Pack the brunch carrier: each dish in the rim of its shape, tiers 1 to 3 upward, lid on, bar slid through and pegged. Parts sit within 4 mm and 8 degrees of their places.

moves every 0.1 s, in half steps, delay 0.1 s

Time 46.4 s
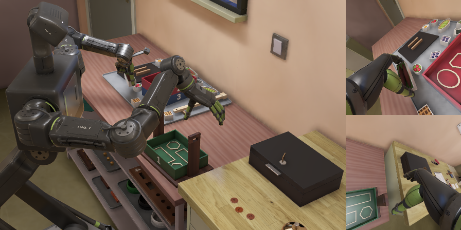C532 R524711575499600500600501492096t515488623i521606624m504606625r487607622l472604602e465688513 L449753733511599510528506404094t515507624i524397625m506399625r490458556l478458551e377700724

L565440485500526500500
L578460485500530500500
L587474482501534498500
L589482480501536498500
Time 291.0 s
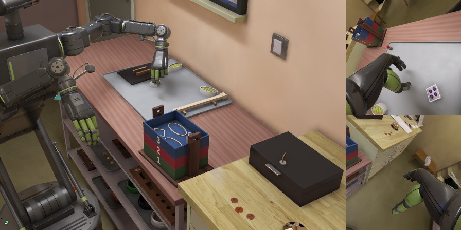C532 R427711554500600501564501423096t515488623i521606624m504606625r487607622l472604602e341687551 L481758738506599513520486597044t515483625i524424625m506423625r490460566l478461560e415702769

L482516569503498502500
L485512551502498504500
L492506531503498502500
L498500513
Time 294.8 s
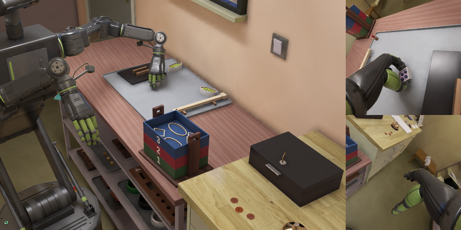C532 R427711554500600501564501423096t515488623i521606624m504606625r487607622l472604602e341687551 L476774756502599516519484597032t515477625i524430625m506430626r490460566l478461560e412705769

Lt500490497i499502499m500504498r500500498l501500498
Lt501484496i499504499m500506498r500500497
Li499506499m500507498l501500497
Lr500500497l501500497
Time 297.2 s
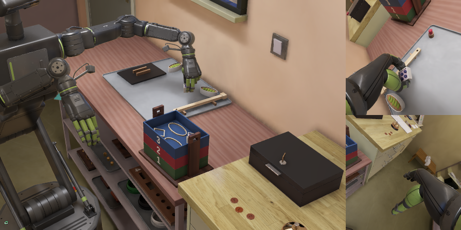C532 R427711553500600501564501423096t515488623i521606624m504606625r487607622l472604602e341687551 L517757711496598517471482594030t515475624i524430625m506430625r490458556l478458551e444697753

L544470413501472498500
L538470411500470497500
L530468408500468497500
L521468406501468498500
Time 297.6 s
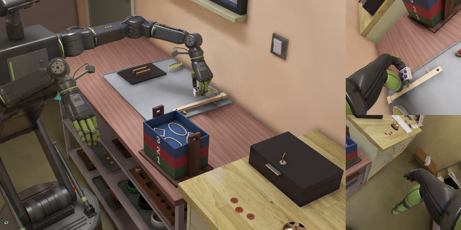C532 R427711553500600501564501423096t515488623i521606624m504606625r487607622l472604602e341687551 L528751692493598516451482585030t515475624i524430625m506430625r490458556l478458551e454694742

L511468407501468498500
L501468404501466498500
L488466405501466498500e521478454
L477466406501466498500e521476454
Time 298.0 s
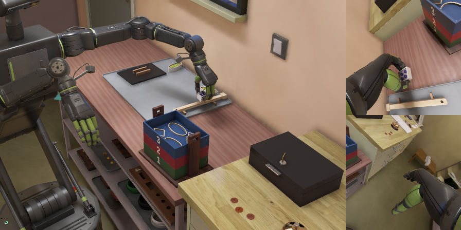C532 R427711553500600501564501423096t515488623i521606624m504606625r487607622l472604602e341687551 L530744670490598516431482570030t515475624i524430625m506430625r490458556l478458551e461691731

L467466409501466498500e519478454
L456468411500466500500e517478453
L449468414500468500500
L443472419500470500500
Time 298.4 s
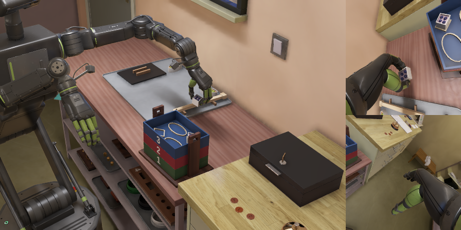C532 R427711553500600501564501423096t515488623i521606624m504606625r487607622l472604602e341687551 L523738650487598513416482551030t515475624i524430625m506430625r490458556l478458551e465685721

L438474422500470500500
L434478425500470500500
L430484427502472501500e508474439
L426492429502472501500e505472432
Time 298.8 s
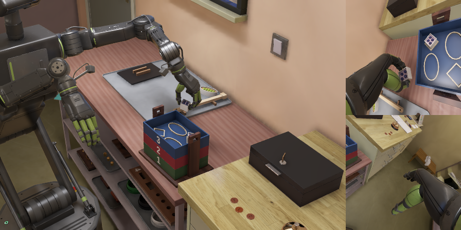C532 R427711553500600501564501423096t515488623i521606624m504606625r487607622l472604602e341687551 L509733632485598511406482531030t515475624i524430625m506430625r490458556l478458551e468681710

L425496430500472500500
L423502432500474500500
L432512441502476501500
L444524452502480501500
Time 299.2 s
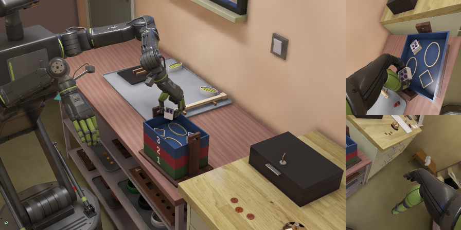C532 R427711553500600501564501423096t515488623i521606624m504606625r487607622l472604602e341687551 L493733617483598508402482511030t515475624i524430625m506430625r490458556l478458551e469677695

L459532465500486500500
L474534481499492502500
L486526492e499504484
L494514498
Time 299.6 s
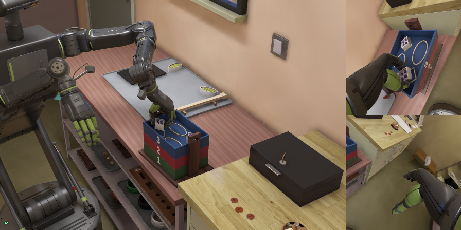C532 R427711553500600501564501423096t515488623i521606624m504606625r487607622l472604602e342687551 L486741610482598507402482502030t515475624i524430625m506430625r490458556l478458551e469678684

L497504500
hold
hold
hold
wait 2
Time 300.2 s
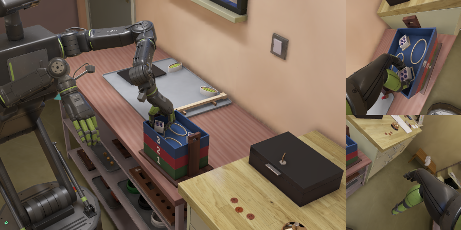C532 R427711553500600501564501423096t515488623i521606624m504606625r487607622l472604602e342687551 L486742610481598507402481502030t515475624i524430625m506430625r490458556l478458551e469678684

L496496502
hold
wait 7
L497500500498500499500
L499502502497500498500
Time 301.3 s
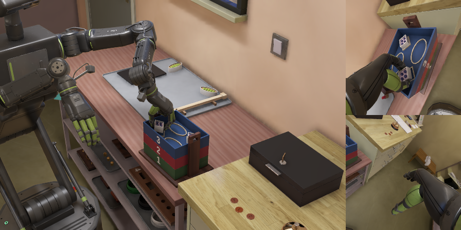C532 R427711553500600501564501423096t515488623i521606624m504606625r487607622l472604602e342687551 L486742610482598507402481502030t515475624i524430625m506430625r490458556l478458551e469678684

L499506502495500496500
L496510502
L496512502
L497510500
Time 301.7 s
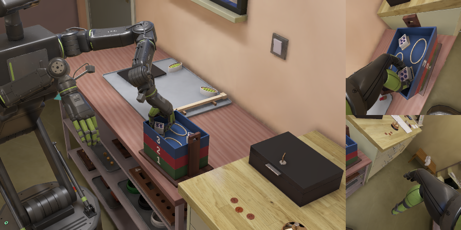C532 R427711553500600501564501423096t515488623i521606624m504606625r487607622l472604602e342687551 L486745611483598504401483502030t515475624i524430625m506430625r490458556l478458551e469679685

L498508499
L497504500
L497500500
hold
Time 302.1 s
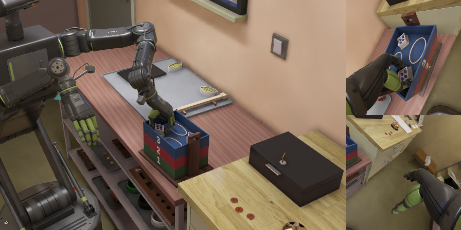C532 R427711553500600501564501423096t515488623i521606624m504606625r487607622l472604602e342687551 L486746610483599504401483502030t516475624i524430625m506430625r490458556l478458551e469680685

hold
Lt501494499i500503499m500504499
Lt500499500i500500501m500500501
Lt500502500i500498500m500498500
Lt500503500i500496500m500496500
Lm500496500
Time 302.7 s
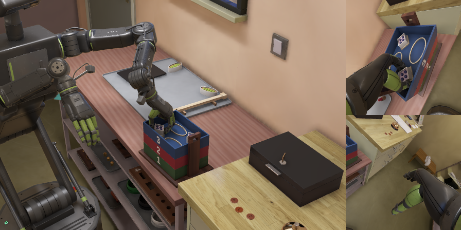C532 R427711553500600501564501423096t515488623i521606624m504606625r487607622l472604602e342687551 L486746610483599504401483502032t516477624i524429625m506430625r490458556l478458551e469680685

hold
Lt500501500i499500500m500496501
Li500501500
L499496502m500495501
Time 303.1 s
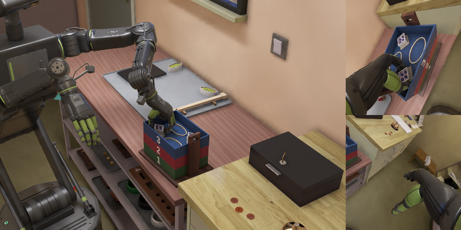C532 R427711553500600501564501423096t515488623i521606624m504606625r487607622l472604602e342687551 L486746610483598504401483502037t516480624i524426625m506429624r490458556l478458551e469680685

L499490502
L497474500m500496501r500500501l500500501
L496454499i500499500m500500501r500500503l501502503
L497448500t499501500m500501500r500501503l500501503
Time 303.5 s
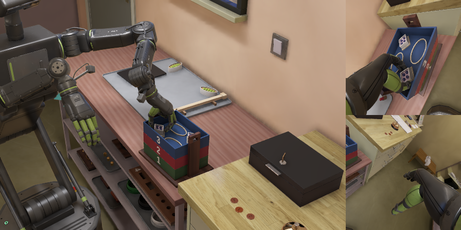C532 R427711553500600501564501423096t515488623i521606624m504606625r487607622l472604602e342687551 L486743610483598504401483502039t516480624i524427625m506424625r490458556l478458551e469679685

L497458500r500502507l500501504
L497474500i500499500l500501502
Lt500501500r500500504l501502504
Lr500500502
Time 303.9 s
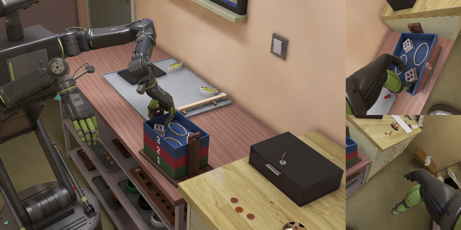C532 R427711553500600501564501423096t515488623i521606624m504606625r487607622l472604602e342687551 L486736610483598504401483502040t515481624i524426625m506425625r490460563l478460555e469677686

Lr500500502l501501504
Ll501500502
L499492504500502500500t500512500i500488500m500488500
L502484511t500524500i500476500m500476500r500500501
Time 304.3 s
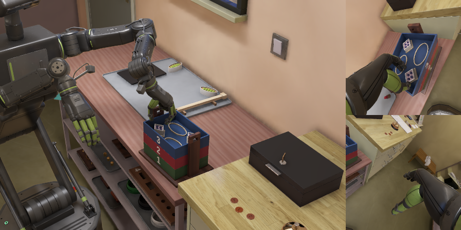C532 R427711553500600501564501423096t515488623i521606624m504606625r487607622l472604602e342687551 L486736610483598504401483503041t515481624i524425625m506425625r490460565l479461559e469677686

L508472526500504497500t500523501i499478501m500475500
L517462542500506497500t500515500e499486542
L525460560501508498500t500508500i500494500
L532468575502510497500
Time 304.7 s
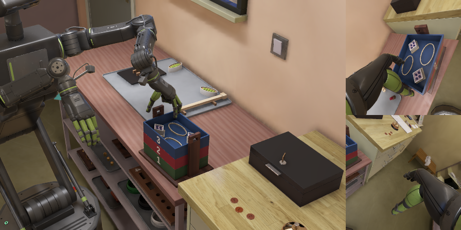C532 R427711553500600501564501423096t515488623i521606624m504606625r487607622l472604602e342687551 L489729617484599505401484506090t515506625i523401626m507399625r490460566l479461559e469675692

L536484586502510497500
L538502590502512497500i500499500
L540516591501512496500
L540524591502512494500
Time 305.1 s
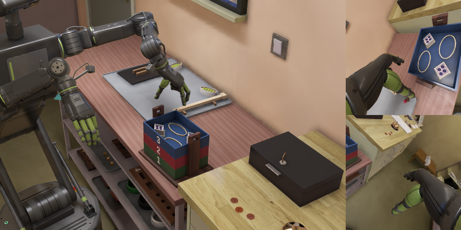C532 R427711553500600501564501423096t515488623i521606624m504606625r487607622l472604602e341687551 L498728637487599508402486515095t515509624i524398626m507398625r490460566l479461559e467678710

L537528591504512495500
L537530591502512497500
L538532590501512496500
L538530590501512496500
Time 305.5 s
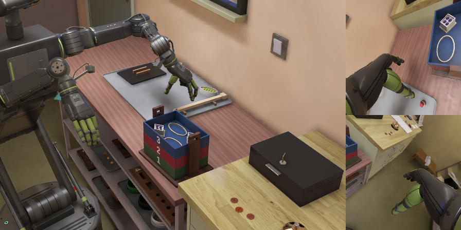C532 R427711553500600501564501423096t515488623i521606624m504606625r487607622l472604602e341687551 L507735657491599510404489524095t515509624i524398626m506398625r490460566l479461559e462687729

L538530590501512496500
L538530590502510494500
L540530591502510494500
L540530591501512496500e463528540
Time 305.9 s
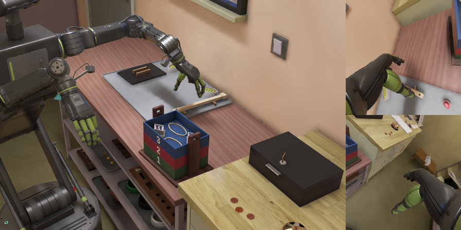C532 R427711553500600501564501423096t515488623i521606624m504606625r487607622l472604602e341687551 L516742677495599511406492532095t515509624i524398626m506398625r490460566l479461559e454693742

L538530590501512496500e465530534
L538530590501512496500
L538530590501512496500
L539532593502512494500
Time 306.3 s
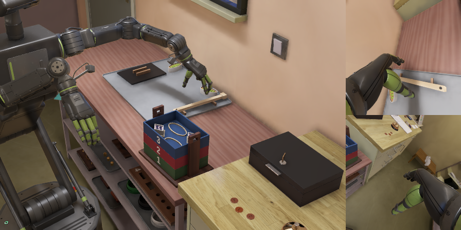C532 R427711553500600501564501423096t515488623i521606624m504606625r487607622l472604602e341687551 L526750698499599512409494541095t515509624i524398626m506398625r490460566l479461559e447699750

L539530593500512493500
L537530591501512496500
L537528589501512496500e498508499
L536528586502510494500e505508494
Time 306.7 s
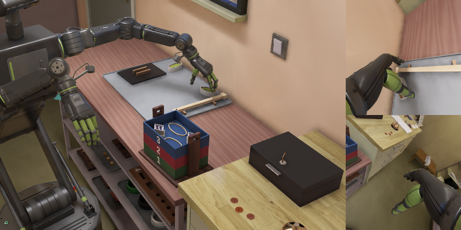C532 R427711553500600501564501423096t515488623i521606624m504606625r487607622l472604602e341687551 L535757718503599512413496549095t515509624i524398626m506398625r490460566l479461559e443700753

L532524575501510496500e515504486
L525518558501508496500
L516510539501506496500
L506504522
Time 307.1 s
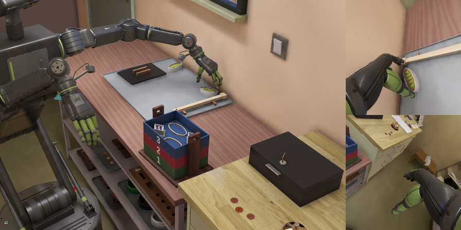C532 R427711553500600501564501423096t515488623i521606624m504606625r487607622l472604602e341687551 L542763733506599512416499554095t515509624i524398626m506398625r490460566l479461559e446701751

L501498508
hold
hold
hold
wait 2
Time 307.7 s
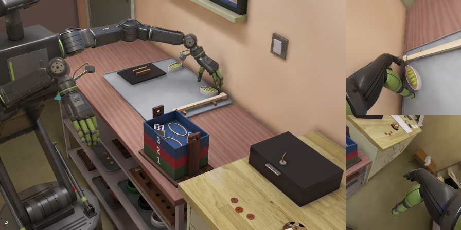C532 R427711553500600501564501423096t515488623i521606624m504606625r487607622l472604602e341687551 L543764735507599513416499555095t515509624i524398626m506398625r490460566l479461559e447701750

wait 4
L496496499
hold
hold
L496504499
L496510499
L496510499
L496510499
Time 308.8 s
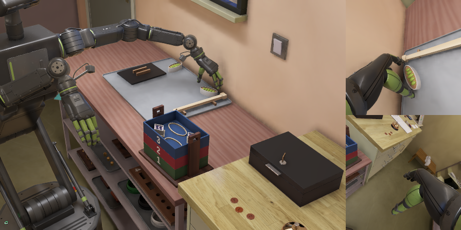C532 R427711553500600501564501423096t515488623i521606624m504606625r487607622l472604602e341687551 L542765735507599513416499555095t515509624i524398626m506398625r490460566l479461559e447701750

L496508499
L496508499e505490496
L497508500e508488493
L497510500e509492491
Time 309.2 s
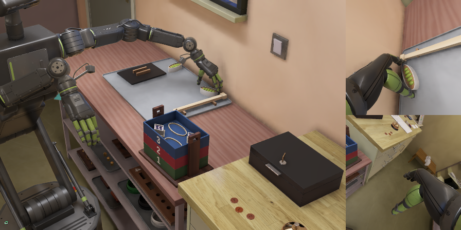C532 R427711553500600501564501423096t515488623i521606624m504606625r487607622l472604602e341688551 L542768735507599513416499555095t515509624i524398626m506398625r490460566l479461559e447700749

L498514499e510492490
L494522501e509492491
L494516501e509492491
L496508499
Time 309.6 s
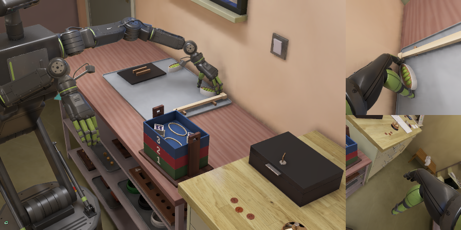C532 R427711553500600501564501423096t515488623i521606624m504606625r487607622l472604602e341687551 L542772736507599513416499555095t515509624i524398626m506398625r490460566l479461559e449698747

hold
L496498499
hold
hold
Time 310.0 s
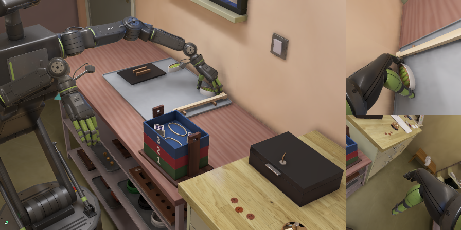C532 R427711553500600501564501423096t515488623i521606624m504606625r487607622l472604602e341687551 L542774736507599513416499555095t515509624i524398626m506398625r490460566l479461559e450698747

Lt500494501i500503500m500505500
Lt500494500i500503500
Lt500499500i500498499m500505500
Li500496499m500505500
Lm500501500
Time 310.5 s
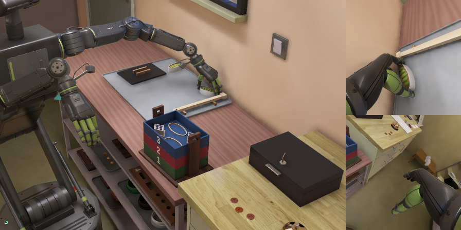C532 R427711553500600501564501423096t515488623i521606624m504606625r487607622l472604602e341687551 L542774736507599513416499555091t515508624i524400626m506403625r490460566l479461559e450698747

Lt500490502i500499500m500501500r500500499
Lt500484502i500504501m500504500r500500497l500500498
Lt500480502i500507502m500507500
Lt500485501m500510500r500500497l501500497
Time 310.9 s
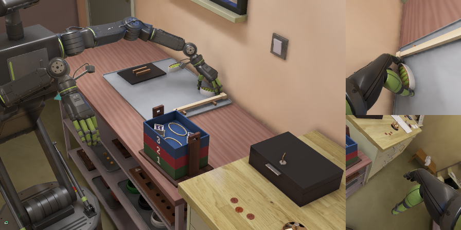C532 R427711553500600501564501423096t515488623i521606624m504606625r487607622l472604602e341687551 L542774736507599513416499555088t515503625i524399626m506401625r490460564l479461558e450698747

Lm500512500r500500497
Li499505501l501499497
Li499504501m500511500r500500497
Ll500500498
Lt499486502r500499497l500500498
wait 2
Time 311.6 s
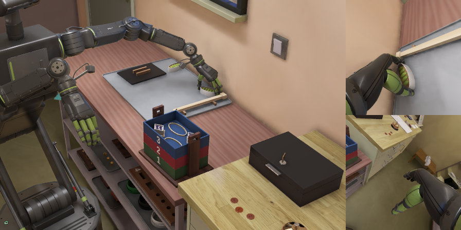C532 R427711553500600501564501423096t515488623i521606624m504606625r487607622l472604602e341687551 L542774736507599513416499555087t515504624i524401626m506402625r490460559l479460553e450698747

Lr500499498l500499499
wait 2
L497484498r500499499l500499499
L495472494500502500500
L489458482e489494515
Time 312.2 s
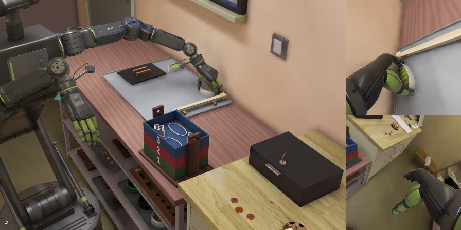C532 R427711553500600501564501423096t515488623i521606624m504606625r487607622l472604602e341687551 L542773736507599513416499555087t515504625i524401626m506402625r490458557l478459552e450698747

L484448468500504500500e484492518
L477444446500506500500
L472446430500506500500
L468452418500508500500
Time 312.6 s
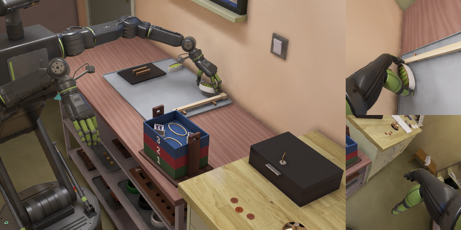C532 R427712553500600501564501423096t515488623i521606624m504606625r487607622l472604602e341687551 L540764728507599512418499557087t515504625i524401626m506402625r490458556l478459551e446697751

L468460412500508500500
L467464409498508499500
L465464408500510500500
L465464408499510502500
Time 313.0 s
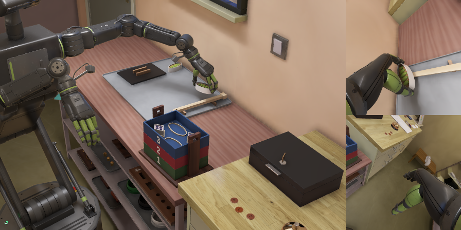C532 R427711553500600501564501423096t515488623i521606624m504606625r487607622l472604602e341687551 L534755709509599512422500562087t515503625i524401626m506402625r490458556l478459551e445696752

L465464408499508502500
L464464410500508500500
L464464410500510500500
L464464410499510502500
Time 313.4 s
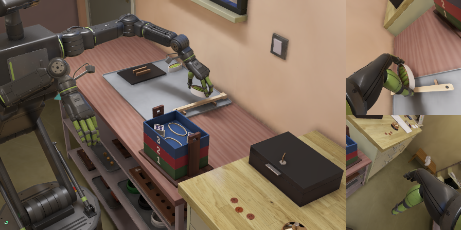C532 R427711553500600501564501423096t515488623i521606624m504606625r487607622l472604602e341687551 L527748688509599511426499567087t515503625i524401626m506402625r490458556l478459551e448695749

L465464408497510500500
L465464408498508499500
L465464408500508500500
L466464411500510500500
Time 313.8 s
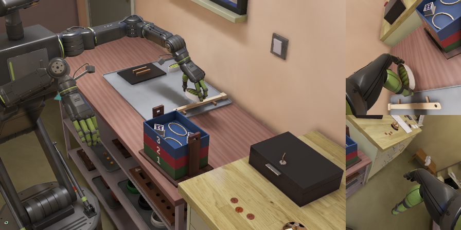C532 R427711553500600501564501423096t515488623i521606624m504606625r487607622l472604602e341687551 L520741668510599509431500572087t515503625i524401626m506402625r490458556l478459551e454693742

L466462411500510500500
L465464408500508500500e531482444
L465468408500508500500e530478438
L465474408498510499500e528482438
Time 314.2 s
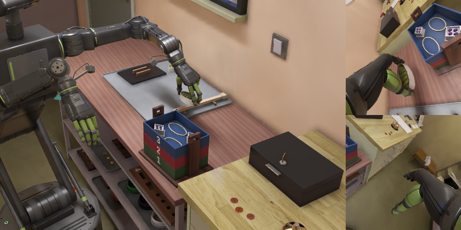C532 R427711553500600501564501423096t515488623i521606624m504606625r487607622l472604602e341687551 L513734647510599509436499577087t515503625i524401626m506402625r490458556l478459551e461690731

L465482408498510499500e524482436
L466494411500508500500
L467506419500508500500
L474522437
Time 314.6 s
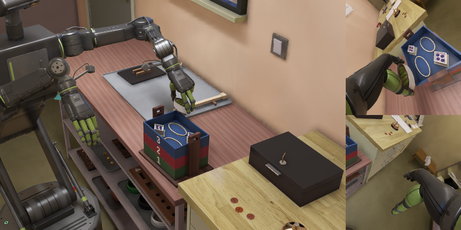C532 R427711553500600501564501423096t515488623i521606624m504606625r487607622l472604602e341687551 L506730627511599508442499581087t515503625i524401626m506402625r490458556l478459551e467686716

L483536455498504499500
L488542476
L493538492
L496524499
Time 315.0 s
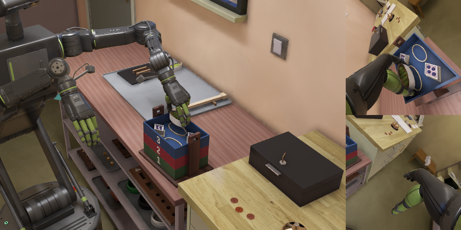C532 R427711553500600501564501423096t515488623i521606624m504606625r487607622l472604602e341687551 L503738616511599508444500583087t515503625i524401626m506402625r490458556l478459551e469687708

L497510500
Lt499487501m501511500r499499499
hold
hold
